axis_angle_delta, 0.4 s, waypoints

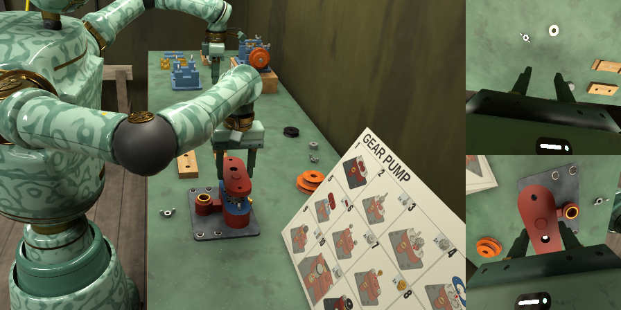R 505 -168 112, 0 0 -100, -99 -12 0, 58. L 467 332 162, -1 0 -100, 4 -100 0, 46. Base. Camera 438 -941 607, 7 86 -50, 100 -5 4

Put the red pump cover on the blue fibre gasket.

right position: -0.1 0.0 -2.7; rotation: 0.00 -0.16 0.99 0.5; gripper: 4.8
left position: 0.0 0.0 0.0; rotation: 0.51 0.20 -0.84 0.2
base: 0.0 0.0 0.0
